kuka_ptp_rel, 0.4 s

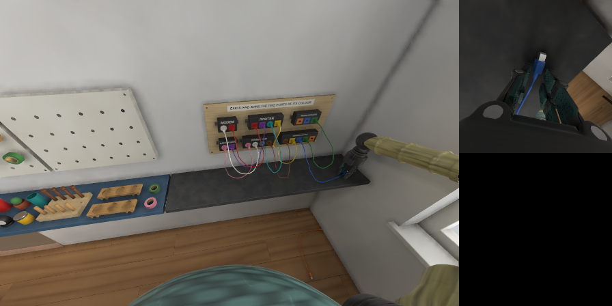R joints 110 79 50 81 -84 -70 69, 656 -778 747, 0 0 -100, -93 -36 0, 27. Torso joints 574. Base. Camera 135 -32 1433, 75 -9 -65, -13 -99 -1

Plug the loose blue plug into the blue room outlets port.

PTP_REL {A1 -0.93, A2 -0.54, A3 -0.57, A4 -0.78, A5 0.72, A6 1.28, A7 -0.49}
GRIP(0.1)
